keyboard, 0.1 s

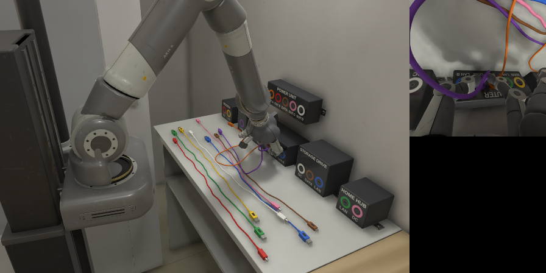R 234 595 1015, 33 86 39, -56 -15 81, 10, tips 0 -3 171, 30 124 157, 0 30 181, -30 126 156. Camera 648, 0 47 88, 100 0 0

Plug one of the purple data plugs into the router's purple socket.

> d1 x10
